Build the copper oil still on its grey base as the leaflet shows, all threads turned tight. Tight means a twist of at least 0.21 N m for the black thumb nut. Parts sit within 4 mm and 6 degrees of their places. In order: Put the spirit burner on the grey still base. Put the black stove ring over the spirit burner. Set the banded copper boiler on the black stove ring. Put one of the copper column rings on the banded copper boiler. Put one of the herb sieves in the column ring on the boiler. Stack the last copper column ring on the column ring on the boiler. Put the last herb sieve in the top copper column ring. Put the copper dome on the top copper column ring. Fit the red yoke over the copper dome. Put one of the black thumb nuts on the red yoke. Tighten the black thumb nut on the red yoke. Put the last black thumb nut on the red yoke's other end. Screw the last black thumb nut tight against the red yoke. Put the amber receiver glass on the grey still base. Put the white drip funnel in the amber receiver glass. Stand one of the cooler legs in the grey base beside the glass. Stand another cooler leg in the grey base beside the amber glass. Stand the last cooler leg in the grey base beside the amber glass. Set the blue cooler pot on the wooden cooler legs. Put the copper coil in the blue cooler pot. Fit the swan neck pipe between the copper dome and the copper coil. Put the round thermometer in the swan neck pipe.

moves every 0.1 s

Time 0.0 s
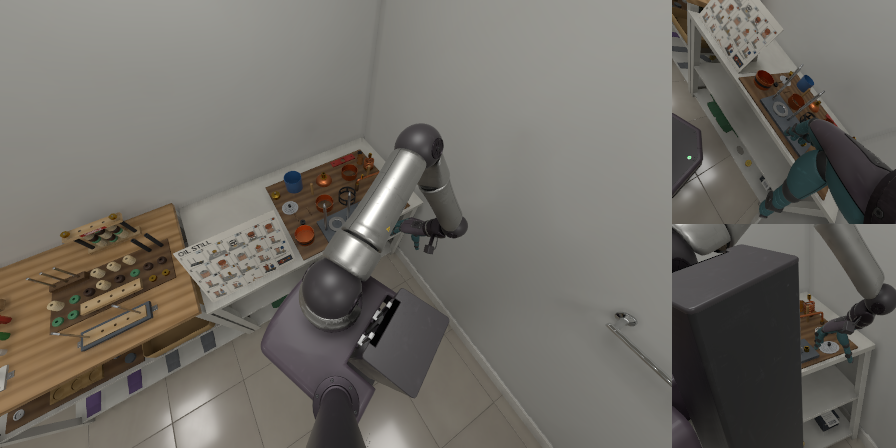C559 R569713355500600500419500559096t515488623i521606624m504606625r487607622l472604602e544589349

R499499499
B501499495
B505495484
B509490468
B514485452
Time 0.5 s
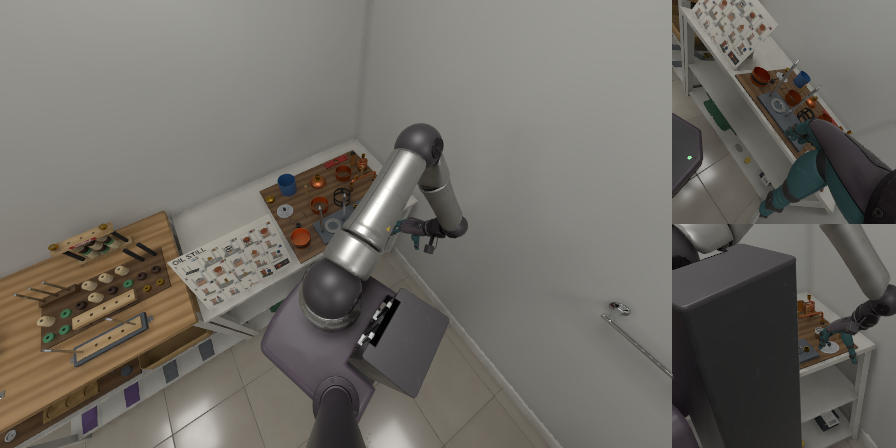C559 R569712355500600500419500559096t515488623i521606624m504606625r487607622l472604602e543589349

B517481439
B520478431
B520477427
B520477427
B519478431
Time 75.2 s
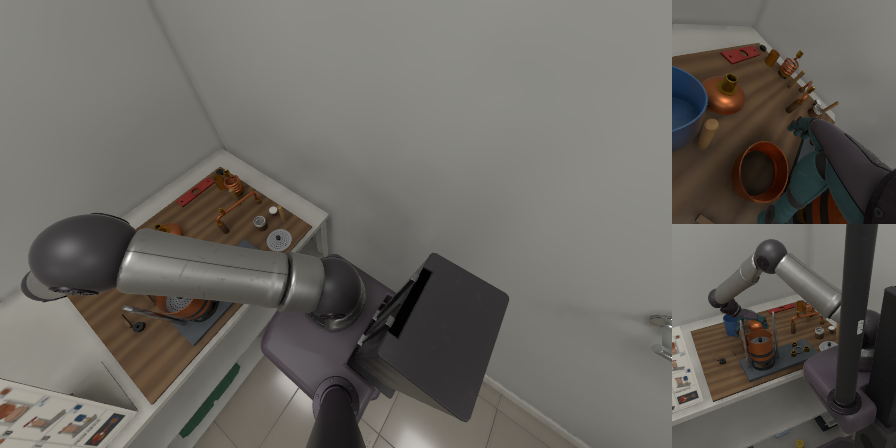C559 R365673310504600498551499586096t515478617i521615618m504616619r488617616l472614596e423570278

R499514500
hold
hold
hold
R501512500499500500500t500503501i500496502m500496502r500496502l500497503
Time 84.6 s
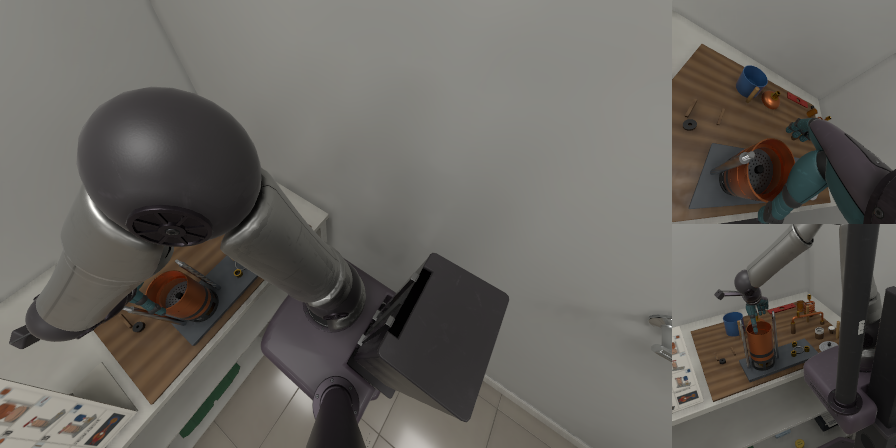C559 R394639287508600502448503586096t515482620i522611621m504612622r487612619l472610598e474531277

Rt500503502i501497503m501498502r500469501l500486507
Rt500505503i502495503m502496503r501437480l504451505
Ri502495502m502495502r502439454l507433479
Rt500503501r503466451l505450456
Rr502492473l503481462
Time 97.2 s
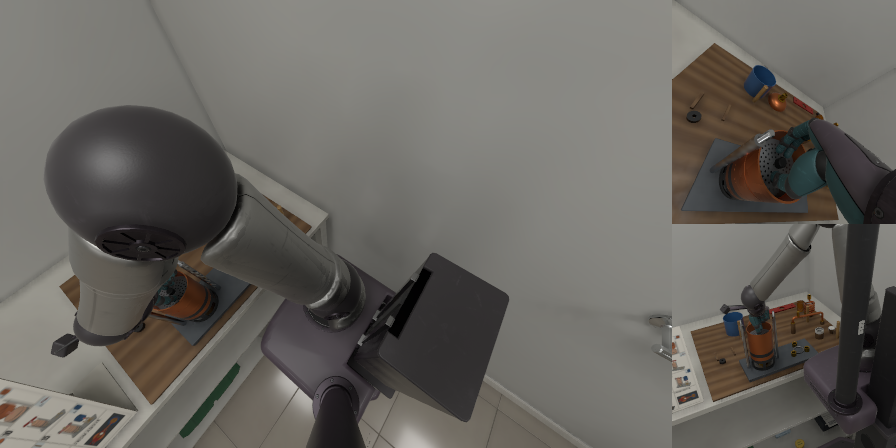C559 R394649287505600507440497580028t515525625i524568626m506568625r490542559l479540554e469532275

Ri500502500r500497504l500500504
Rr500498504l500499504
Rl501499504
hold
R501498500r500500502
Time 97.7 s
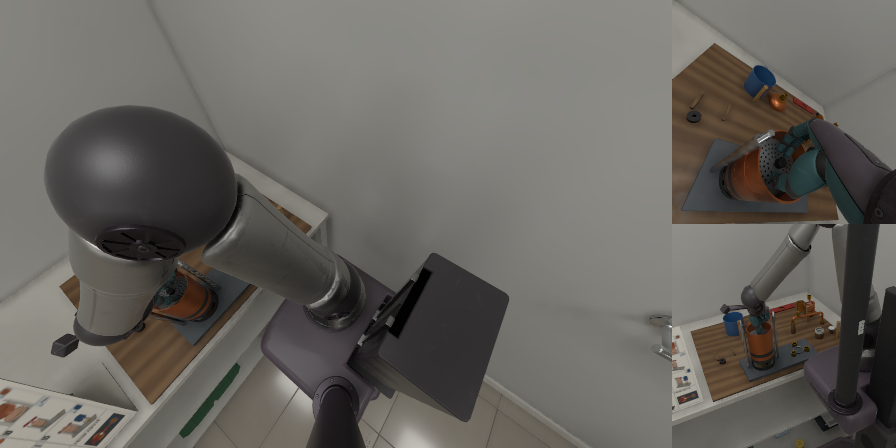C559 R394649287505600507440497580029t515525625i524568626m506569625r490540564l479539559e469532275

R501485500l500500501
R501467500r500501501
R502463501r500501501
R502472501
hold
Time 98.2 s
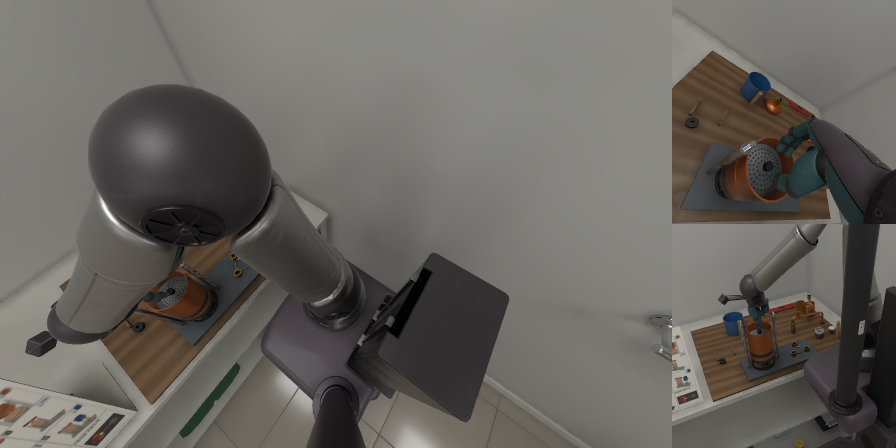C559 R394639287505600507440497580029t515525625i524568626m506569625r490540566l479539560e476530276

hold
R501498500
hold
R501499501t500498500i500502500m500502500
R492499512500499501500t500494500i500506500m500506500
R480498527499497501500
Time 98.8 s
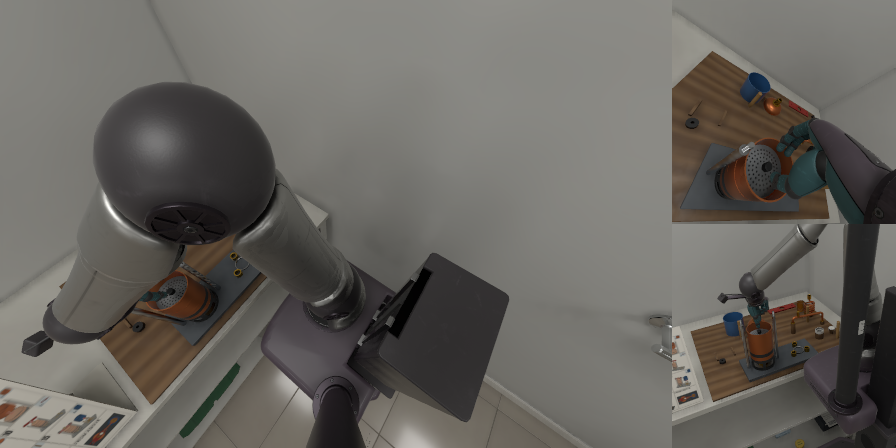C559 R394639288505600507440497580033t515523625i524571626m507571625r490540566l479539560e477530277

R466497545499495501500
R456496557498493501500
R451499564498492501500
R449502567498492502500
R449508567498492502500
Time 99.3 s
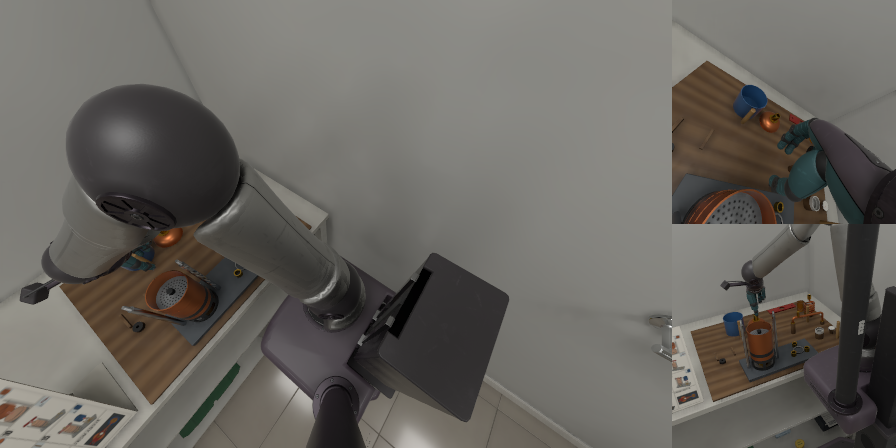C559 R378638307504600505433499575040t515519625i524574626m507575625r490540566l479539560e467533281

R449515566498492502500
R450523565498492502500
R452529564499492502500
R453535562499492502500
R454538560498492502500
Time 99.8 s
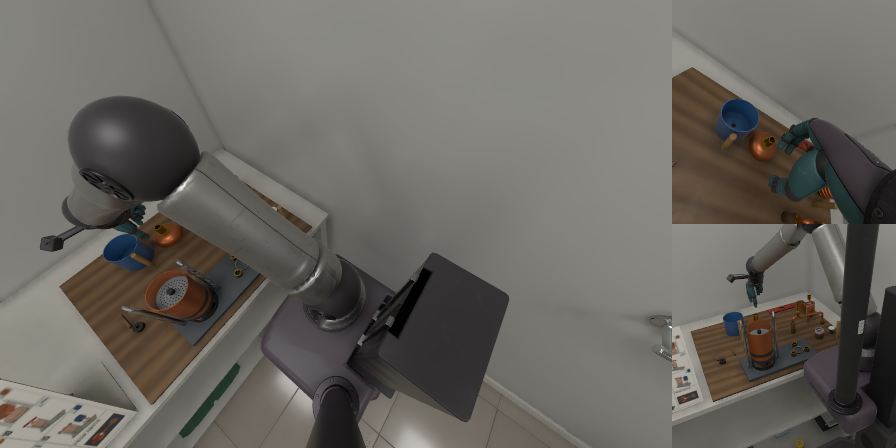C559 R358647332502600503426500567040t515519625i524574626m507575625r490540566l479539560e450544296

R458544555498492502500
R463550549498492502500e468553555
R473552536498493502500e473549543
R484550522e478541528
R493537510
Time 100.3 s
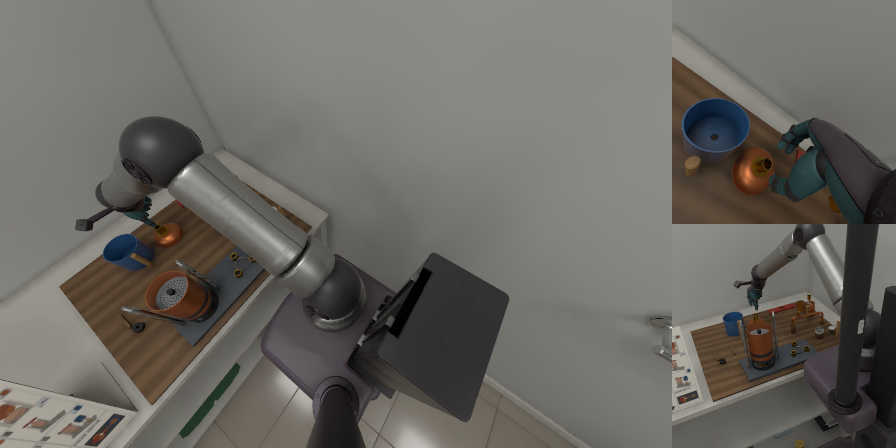C559 R345665350501600500420500559040t515519625i524574626m507575625r490540566l479539560e438562314

R498522502
hold
hold
hold
hold
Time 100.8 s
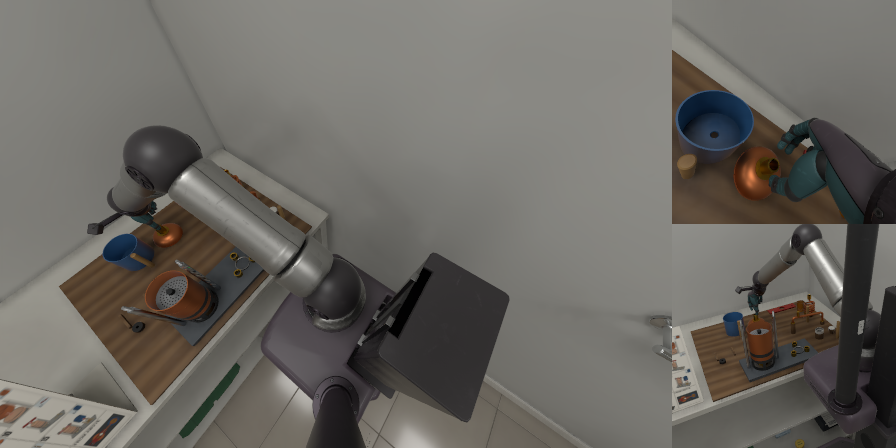C559 R344671350500600500419500559040t515519625i524574626m507575625r490540566l479539560e435565315

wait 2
R501515500t500510500i500491500m500491500
R501529500t500513500i500487500m500488500
R501531500t500513500i500487500m500487500
R501521500t500502499i500497499m500498499
Rt501507497i499497498m500498498r500500499l500500499
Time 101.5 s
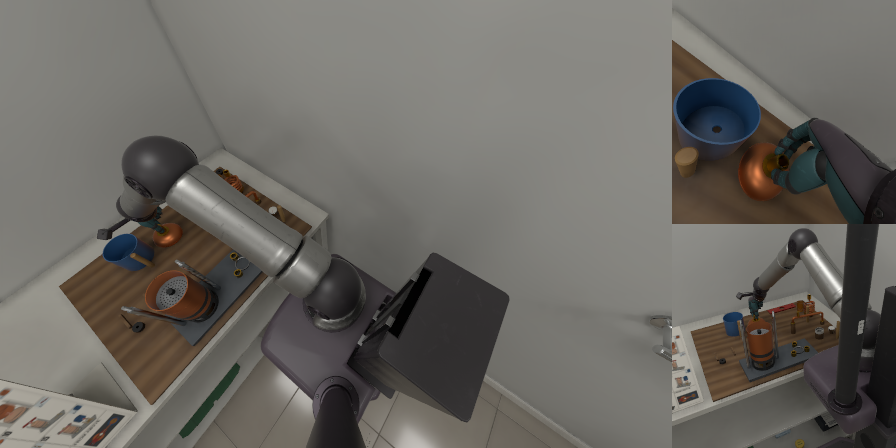C559 R344678350500600500419500559019t515529625i524562626m507563626r490540566l479539560e432570314

R502502500t501509497r500500497l501500498
Rt501511497i499495499m500496499l501500497
Rt501511498i499494499m499495499r500500497
Rt501512497r500500497l500501498
Rt501513497i499493498m500494498l500501498
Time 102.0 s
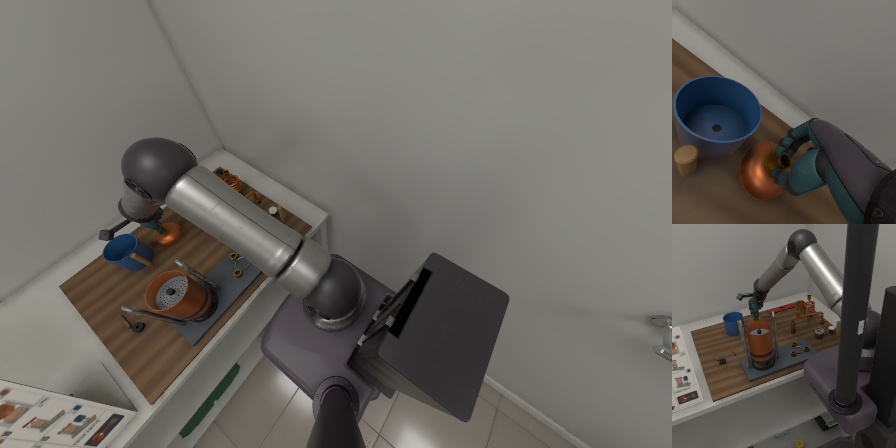C559 R344679350500600500419500559018t515531624i524563625m506563625r490540562l479539556e432570314

Rt501514496i499492498m500493498r500501498l500501498
Rt501515495r500501498l500501498
R501498500t501516495i498491497m500493497
R502488500t502518495m500492497r499501498l500501498
R503475498500502500500
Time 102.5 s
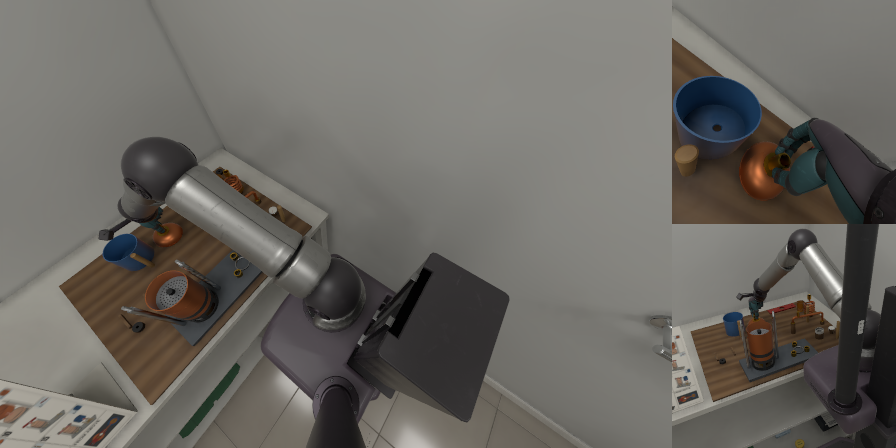C559 R344678350500600500419500559017t515531624i524562625m506563625r490542559l478541553e432570314

R509457490500505500500t502520493i498490496m500491496r500501498
R517443479500508501500
R528436466500510500500t502522492i498488496m499490495l500500499
R537435456500512500500e535445453
R543436449500513500500r499501499e541446451
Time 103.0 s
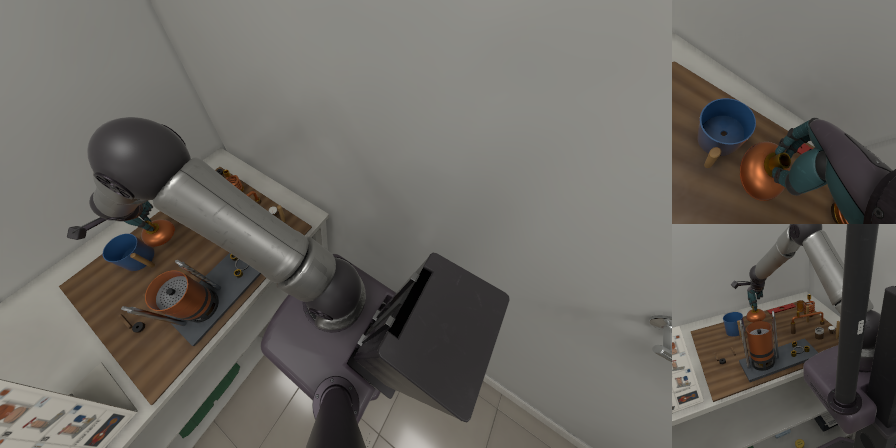C559 R352657340500600500426500568016t515531624i523562625m506563625r490542557l478541552e440554303

R546437447500514500500
R546437446500514500500
R546438446500514499500
R546438446500514499500
R547438446500514499500
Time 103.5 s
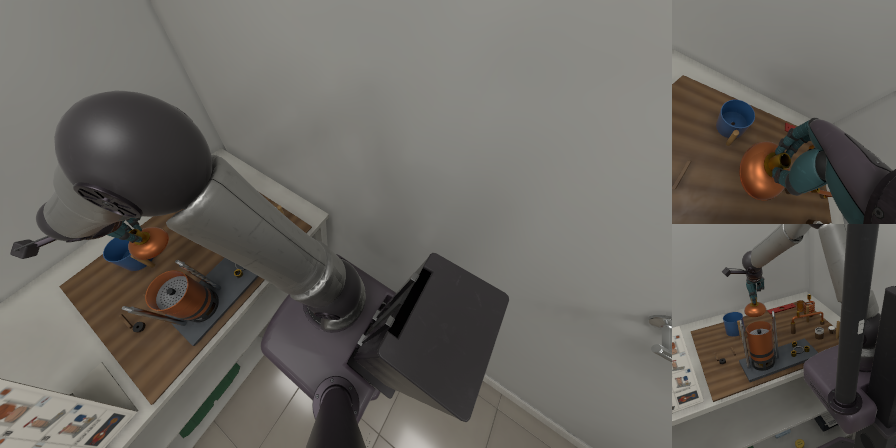C559 R369634319499600500440499580016t515531624i523562625m506563625r490543557l478541551e460536286

R547438446500514500500
R547438445500514500500
R546438445500513499500
R546440445500513499500
R544453447500513499500
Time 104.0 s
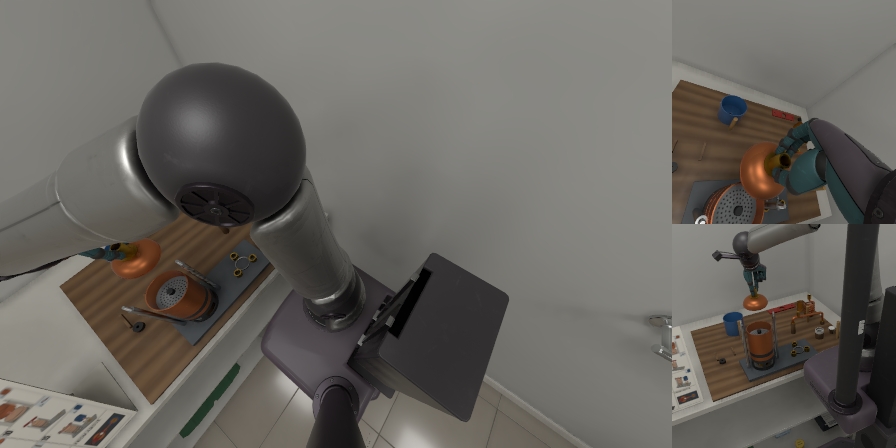C559 R386611298499600501456499590016t515531624i523562625m506563625r490543557l478541551e483529279

R541474452500513499500
R530511466500510499500
R517544481
R507560493
R503558498
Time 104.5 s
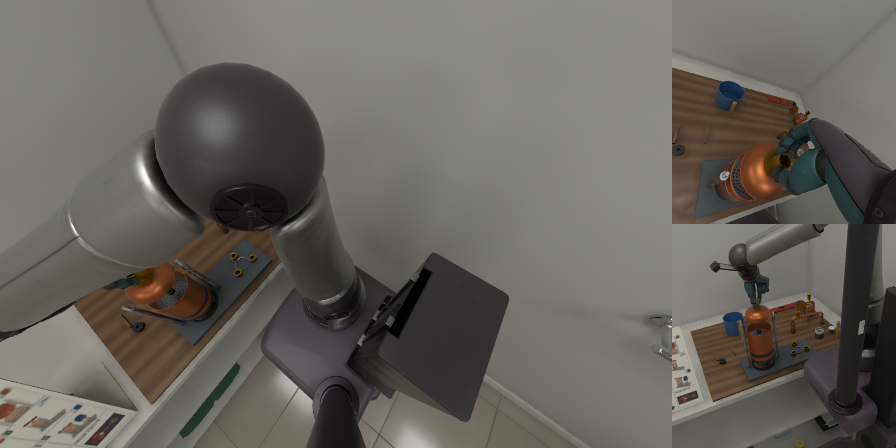C559 R395620287500600501465499594016t515531624i523562625m506563625r490543557l478541551e486528278

R502539499
hold
hold
hold
hold
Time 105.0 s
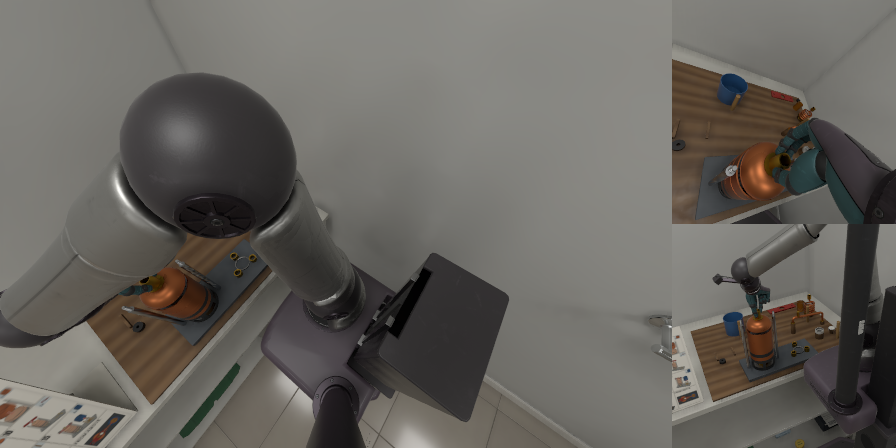C559 R395628287500600501465499594016t515531624i523562625m506563625r490543557l478541551e481529277

hold
hold
hold
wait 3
R501499501
R501501501499500501500
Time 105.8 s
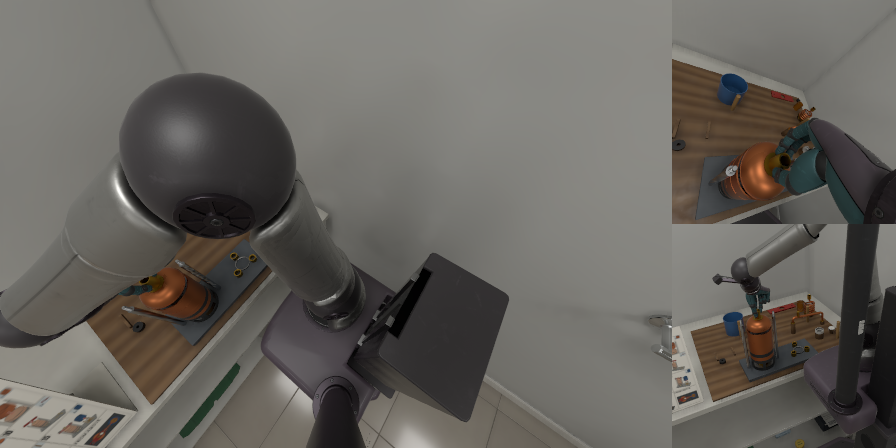C559 R395628287500600501465499594016t515531624i523562625m506563625r490543557l478541551e481529277

R501503501
R501504501
R501505500
R502506500t501521492m500490496r500500499
R502506500
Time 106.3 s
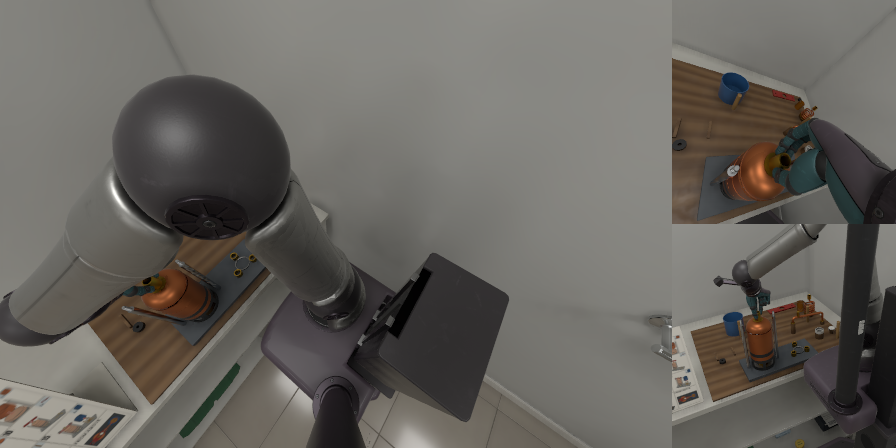C559 R395630287500600500465500594016t514531624i523562625m506563625r490543556l478541551e480529277

R502506500
R501506500
R501506500
hold
R501498500
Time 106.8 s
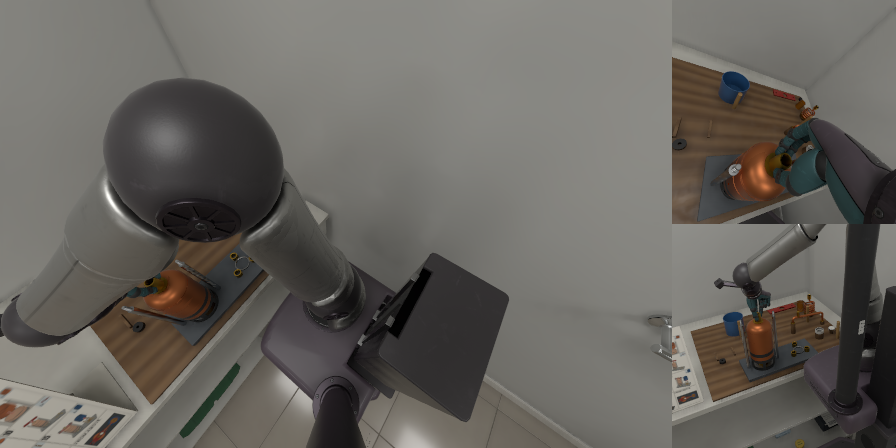C559 R394632287499600500465500594016t513531624i523562625m506563625r490543556l478541551e478530277

hold
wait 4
R502500501t503516495i499492498m500492497
Rt501506499i500497499m500497499
Rt500499500i500501500m500501500
R501499501t500497500i500503500m500503500
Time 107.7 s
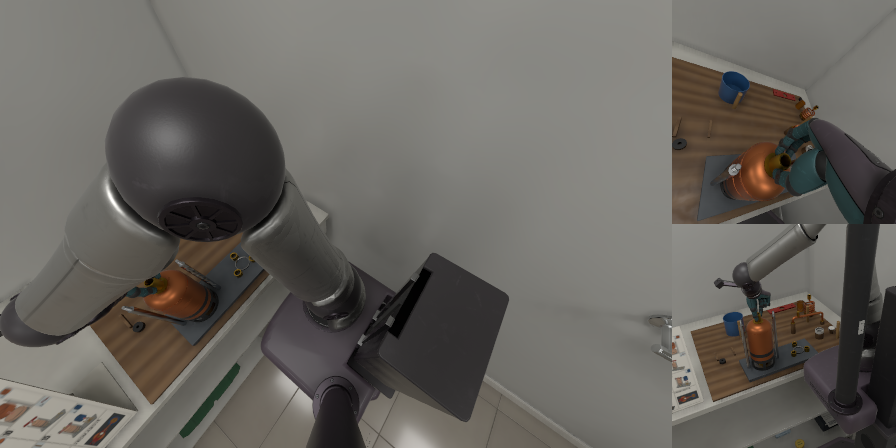C559 R395632287499600500465500594019t513530624i524563625m506564625r490543556l478541551e479530277

Rt500496500i499505500m500505500
R501499500t501490500i500510500m500510500r500498503l500499502
Rt501492500i500508500m500507500r500498506l501498505
Rt501495500r500500505l500499504
Rt501499500r500500503l500500502
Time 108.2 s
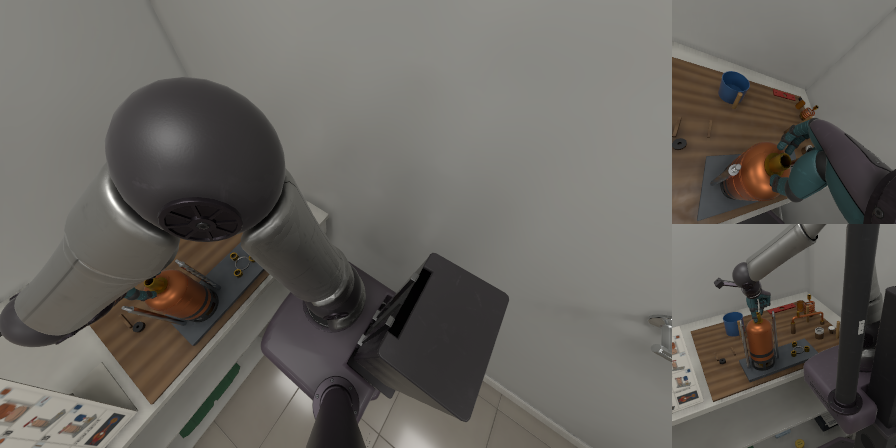C559 R395632287499600500465500594038t514520624i524573625m506573625r490541561l478540555e479530277

Rr500500502l500500502
Rr500500502
Rr500500502
R501496501r500500502l501500502
R501482501
R501469501
R502470500r500499501l500500501
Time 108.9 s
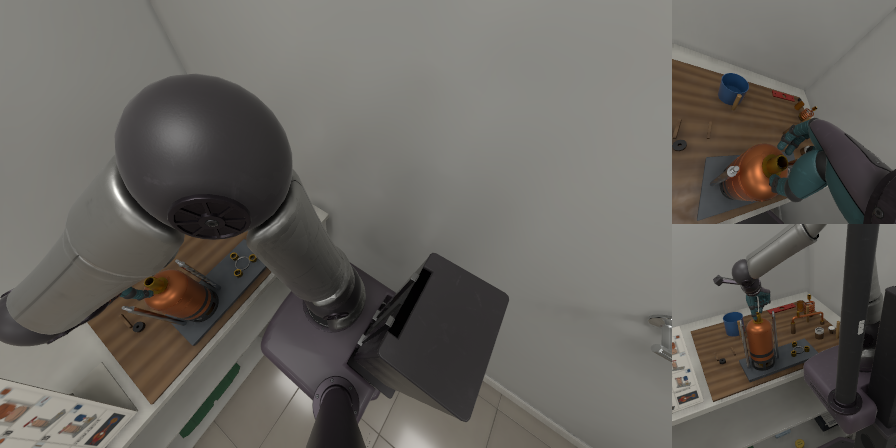C559 R395628287499600500465500594038t515520624i524573625m506573625r490541565l479540559e481529277

R502480500
Rr500499501
hold
hold
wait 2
Rt500497501i499505501m500496498
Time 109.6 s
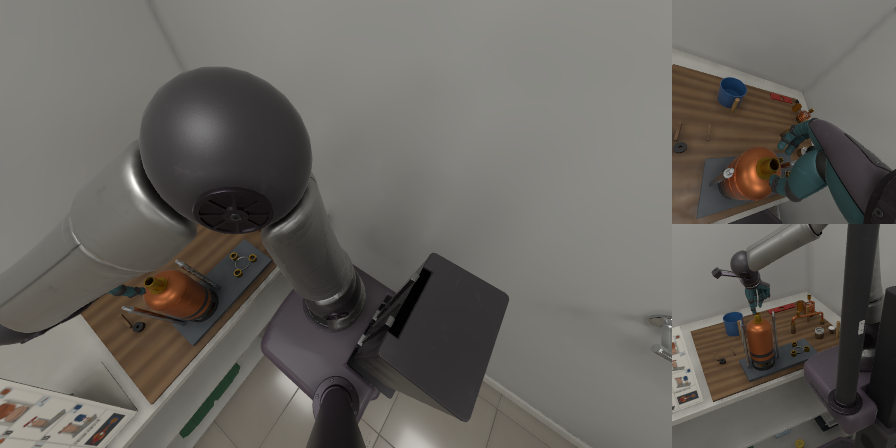C559 R395623287499600500465500594038t515520624i524573625m506573625r490540566l478539560e484529278

Rt500487502i497516502m499483487
Rt500476501i495522501m499472468
Rt501474498i495525497m500478459
Rt501481497i495516496m501490467
Rm501497486
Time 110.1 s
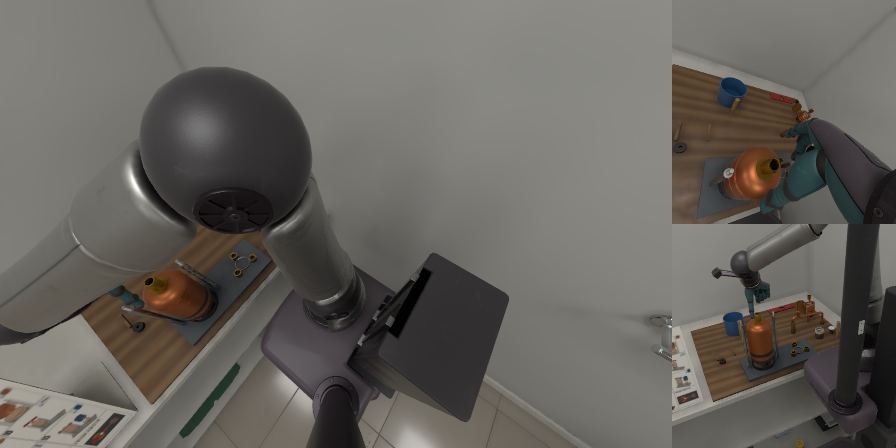C559 R395623287499600500465500594070t515489624i517604624m506544579r490540566l478539560e484529278

Rm501499494
Ri499501500m500500497
Rm500501497
hold
R501499502t499507501i500496501
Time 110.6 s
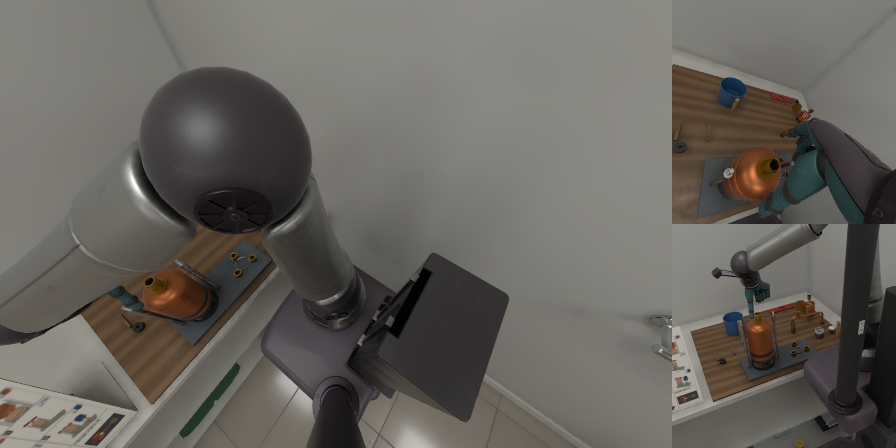C559 R395623287499600500465500594072t516488623i515606624m506544574r490540566l478539560e484529278

R497495512500498501500t500516501i500488502
R492491527499496502500t500515498i500487501
R485495547499493503500t500512494i500487495
R480505563498492504500t500511487i500488489
R476515573498491505500t500510490i500490491
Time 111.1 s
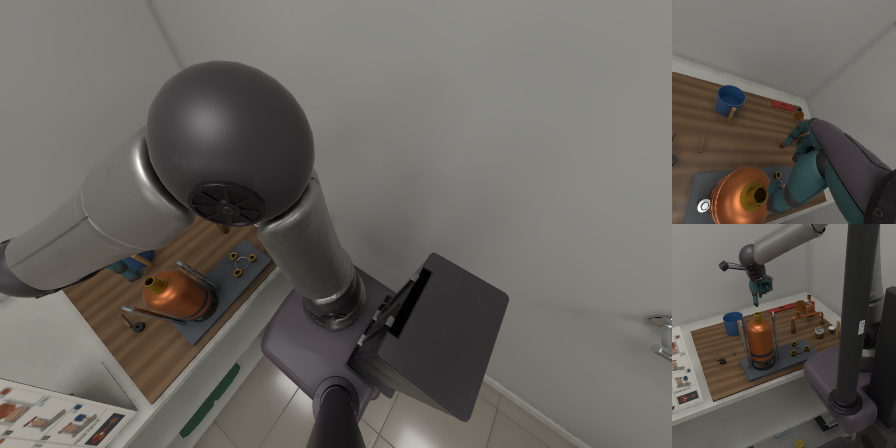C559 R390622301497600498459500591037t516511615i515583617m506544574r490540566l478539560e484528279

R474521578498490505500t500506499i500493498m500500498r500500499l501500499
R474524579498490505500t500501497i500498493m501500500r500501500l501500500
R475526580498490505500t500504496i500498499m500499500r500500499
R475529580498490505500t500509494i501494499m500500498r500500497l500500498
R475531579498490505500t500499498i500501498m500500501r500500501l500499500
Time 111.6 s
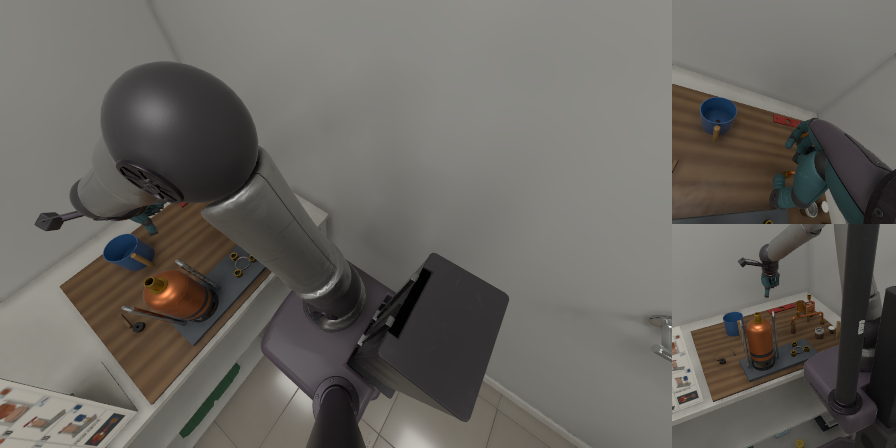C559 R379632331492600494447501585024t516520609i516575614m506543573r490540564l479539558e472532286

R475534578498490505500t500500501i500498497m500500499r500501500l500499500
R476537577498490505500t500504501i501494497m500500497r500501498l500500498
R476540576497490505500t500497501i500502500m500500501r500500501l500500501
R477542574497490505500t500501499i500500499m500500501r500499500l500501500
R477544573497490505500t500494498i499506498m500500503r500500502l500500502
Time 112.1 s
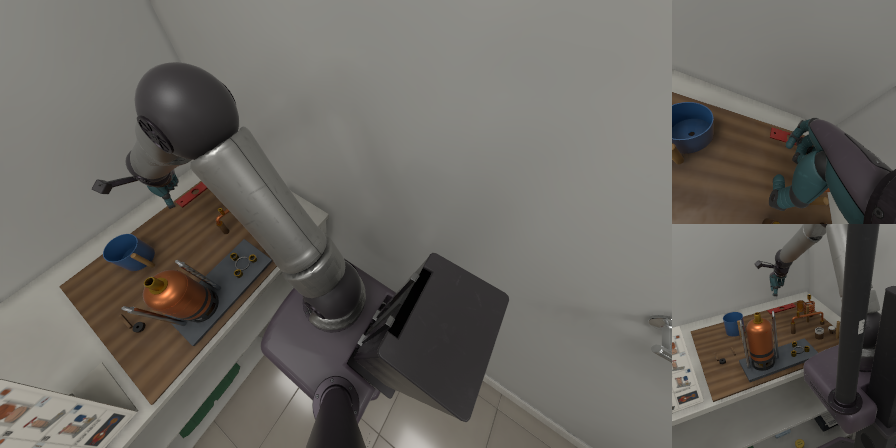C559 R369647359488599489436501577026t516518610i516575610m506543573r490540565l478539559e459542309

R477545571497490505500r500500501
R477547570497491505500
R477548570496491505500t500499500
R477549569496491505500
R477550569496490505500e505601569
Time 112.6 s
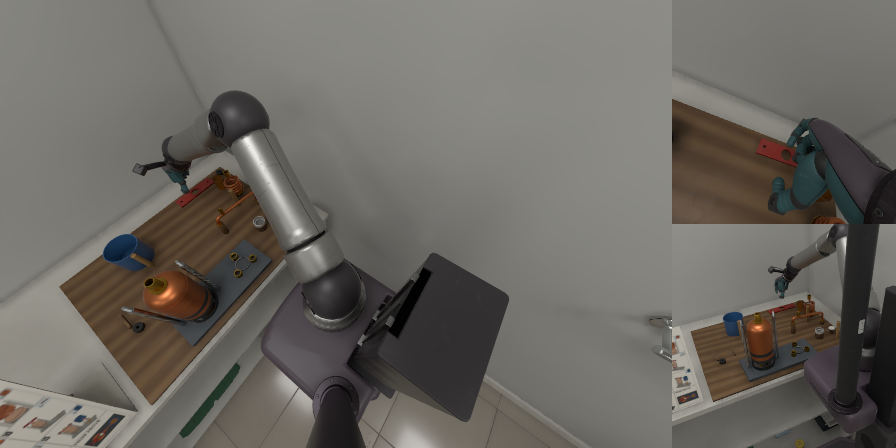C559 R359665386485597483426501567032t516515608i516579609m506543575r490540566l478539560e458567341

R479553564496490505500
R482557558496491504500
R490557542497493503500
R496554525
R500540510499497502500
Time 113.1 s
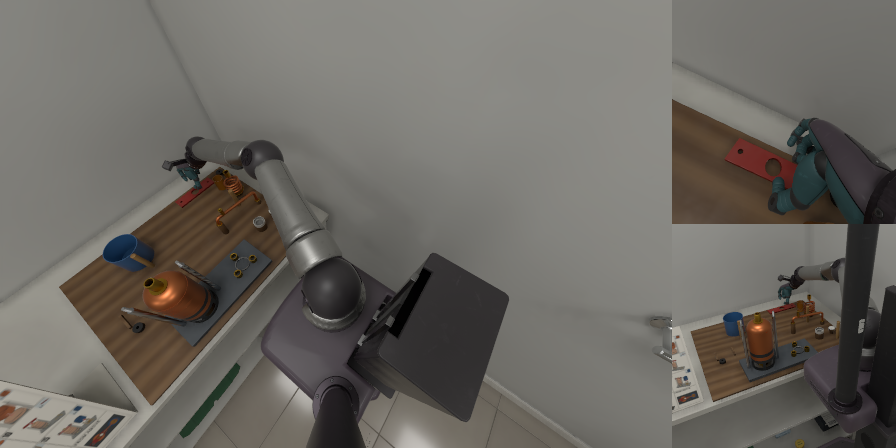C559 R353686403484596477419501559032t516515608i516579609m506543575r490540566l478539560e455605355

hold
R500509500
hold
hold
hold
hold
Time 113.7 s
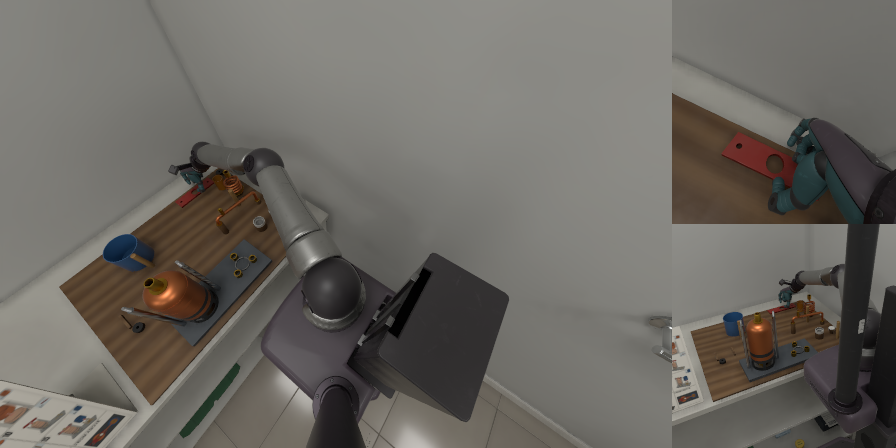C559 R353690404483596477419500558032t516515608i516579609m506543575r490540566l478539560e455611355

hold
hold
R501499498
hold
R501499498
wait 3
Re493496496
hold
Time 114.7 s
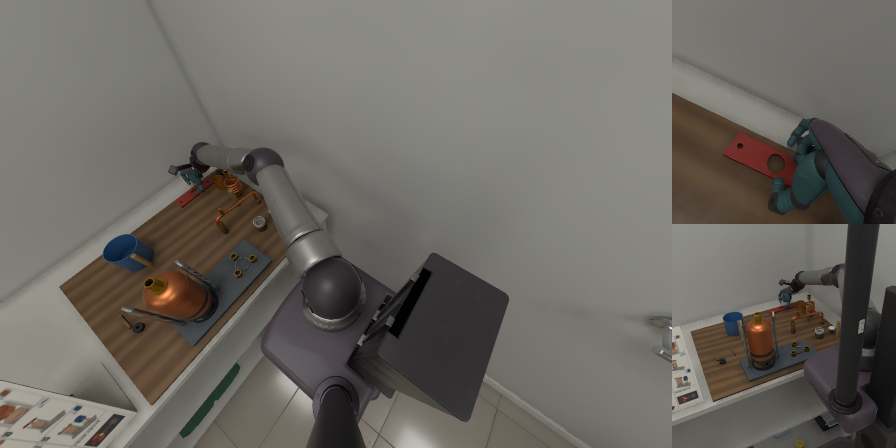C559 R353690404483596476419500558032t516515608i516579609m506543575r490540566l478539560e455610355

Re487491492
Re485491491
Re483490489
Re486491489
Re485493489
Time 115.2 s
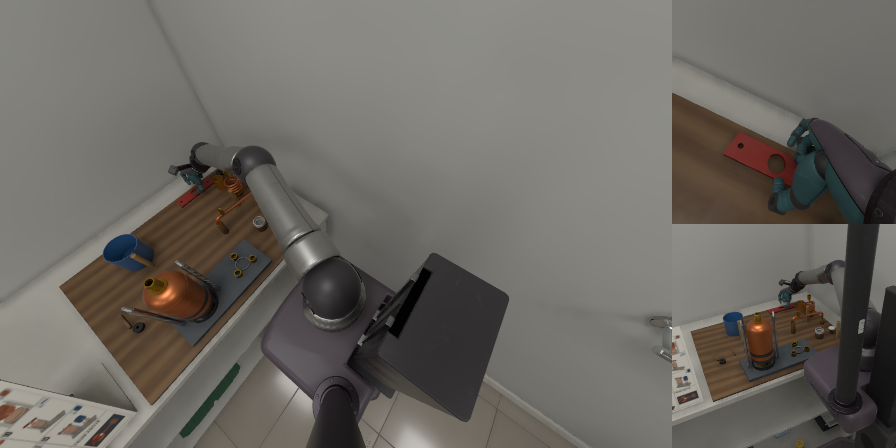C559 R353690403483596476419500558032t516515608i516579609m506543575r490540566l478539560e450606352

Re486494489
hold
hold
hold
hold
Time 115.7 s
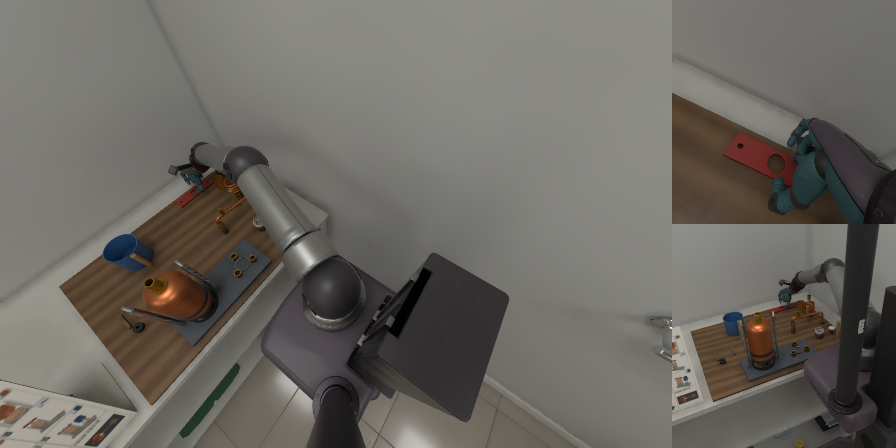C559 R353690404483596477419500558032t516515608i516579609m506543575r490540566l478539560e447604349

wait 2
R501501499
R501503499
R501505499
R501506500
R501507500
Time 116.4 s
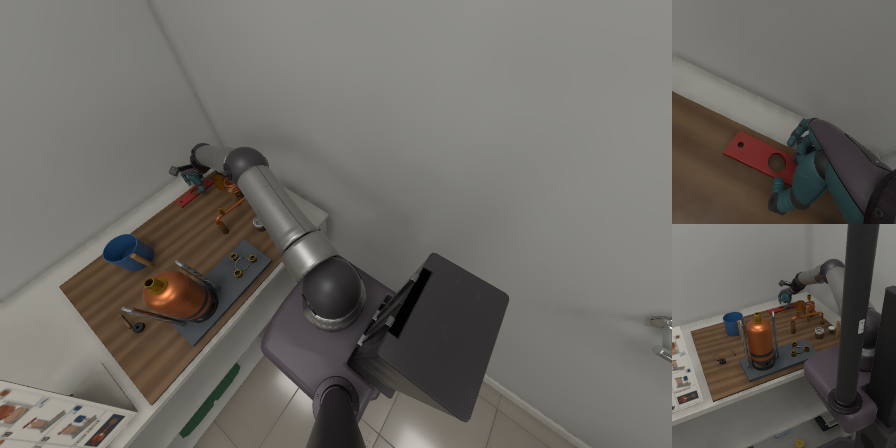C559 R353691404483596477419500558032t516515608i516579609m506543575r490540566l478539560e446605349

R501507500
R501507499
R501507499
R501507499
R501507500
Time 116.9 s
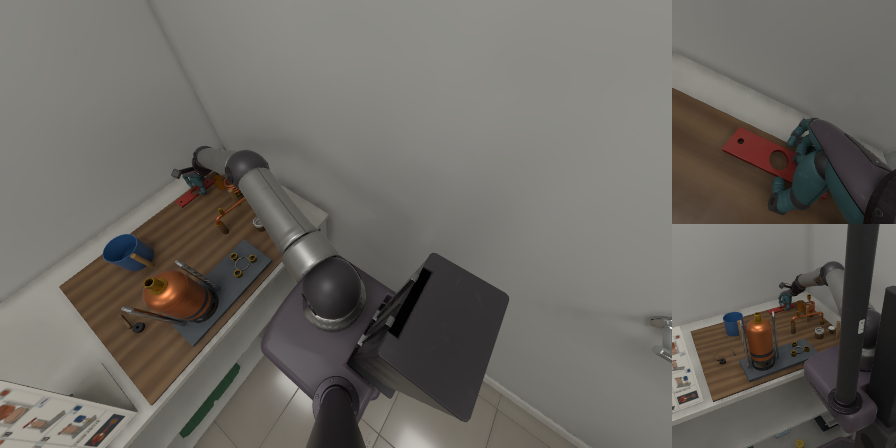C559 R353695404483596477419500558032t516515608i516579609m506543575r490540566l478539560e446608349

R501507500
R501506499
R501499499
hold
hold
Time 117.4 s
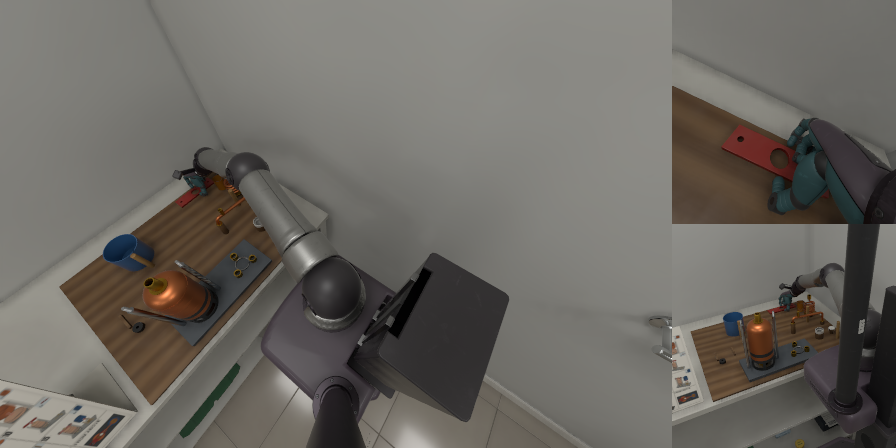C559 R353696404483596476419500558032t516515608i516579609m506543575r490540566l478539560e446609349

hold
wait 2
Rt500503499i500496499
Rt501509499i501493500
Rt500507499i501494498m500500498r500500499l501500499
Rt501513496i502488495m500500497r500500497l501500497
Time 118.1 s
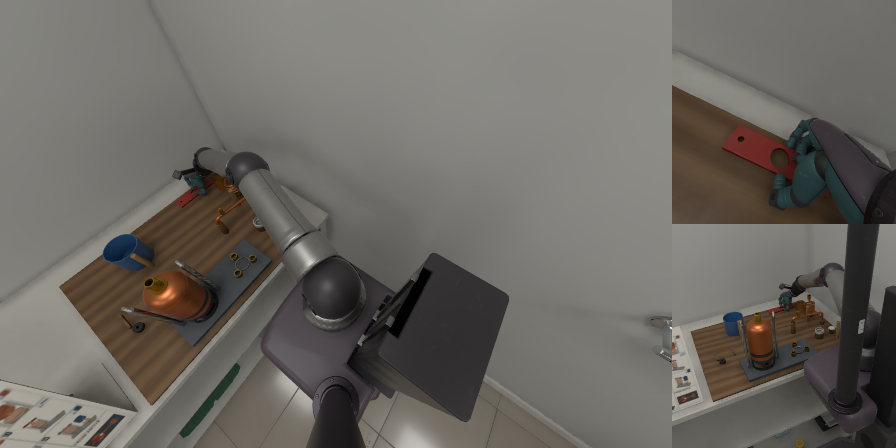C559 R353696404483596477419500558025t516520608i516575608m506543574r490540566l478539559e446609349

Rt502519493i504481491m500500497
R501500499i503482492m500500497r500500497l501500497
Rt502520493i503480492m500500497r500500497
R500501499m500500497r500500497l501501498
Rt501520492m500500497r500500497l500500498
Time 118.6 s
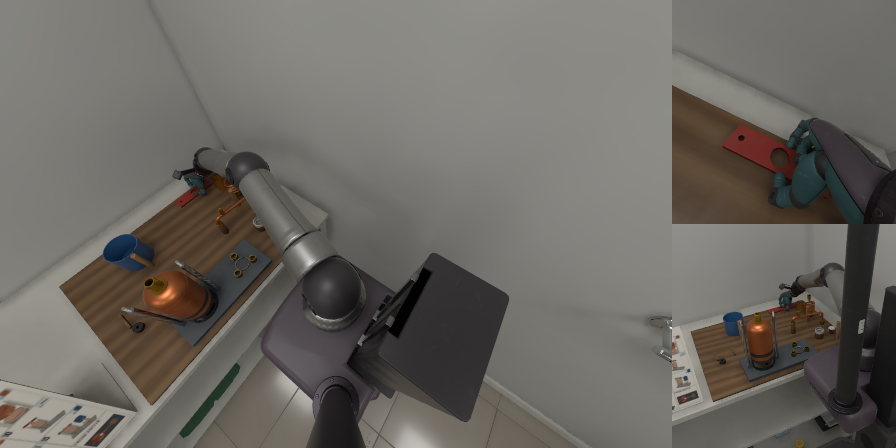C559 R353696404483596477419500558023t517520607i516574607m506543569r490540561l479539555e446609349

R500502499m500500497r500500497l500500498
hold
Rm500500497r500501498l500501498
hold
hold
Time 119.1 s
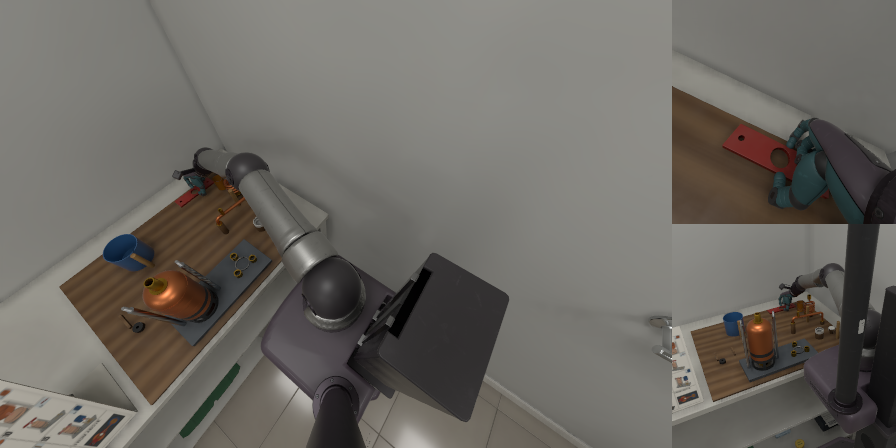C559 R353696404483596477419499558024t517520607i516574607m506544564r490541558l479540552e446609349

R502493498m500501498r499501499l500501499
R502483498
R502467497
R504454494m500501500r500501499l500501499
R510450482499500501500
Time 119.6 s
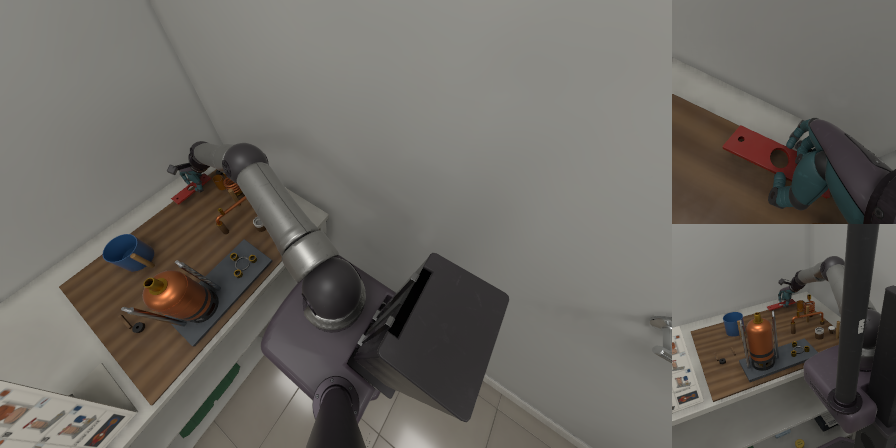C559 R354687403483596477419500558024t517521607i516574608m506545563r490542556l478542551e447602349

R518455468
R525472455498500501500
R527490450
R522501461
R513503476
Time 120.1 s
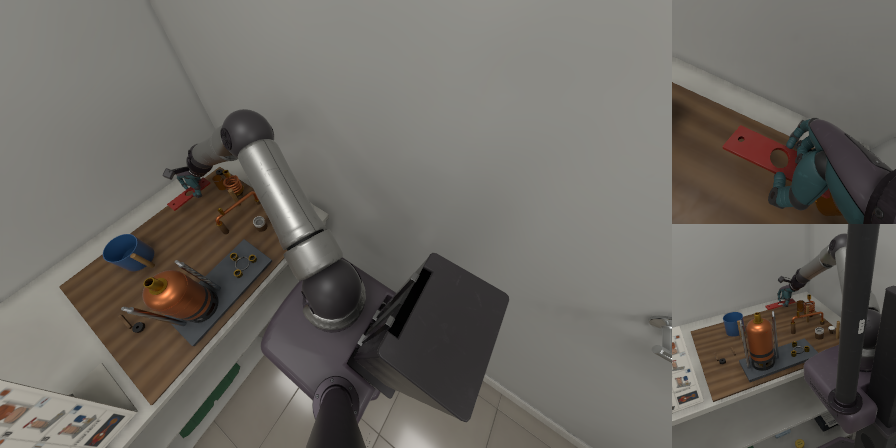C559 R361679388482595475419500559024t517521607i516574608m506545563r490542556l478542550e455580348

hold
hold
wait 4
R501499500
R501499501
hold
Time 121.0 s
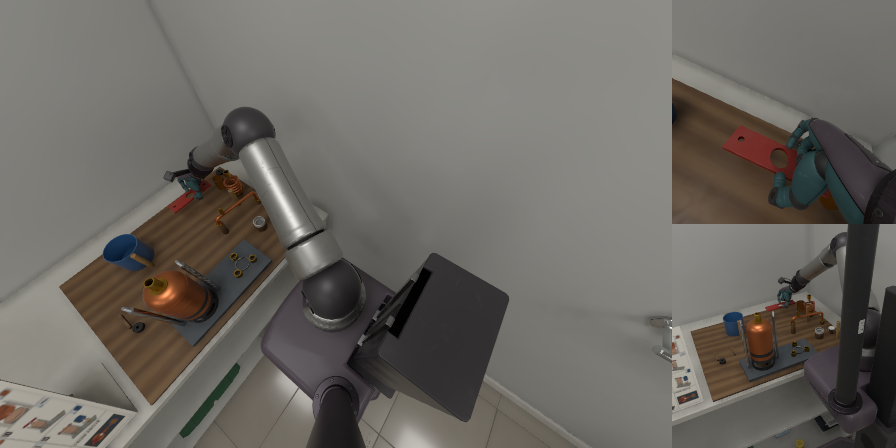C559 R362679386482595475419500558024t517521607i516574608m506545563r490542556l478542550e457579347

hold
hold
hold
B498503500
B491510500
B480521500
